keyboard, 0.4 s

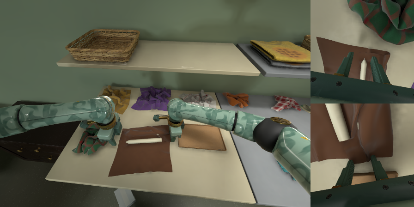R 88 573 324, 0 100 0, -7 0 100, 40. L -183 512 275, 1 100 1, 9 -1 100, 41. Base. Head 6 46. Camera 1407, 0 72 70, 100 0 0

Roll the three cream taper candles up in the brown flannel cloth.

R> f1 x10
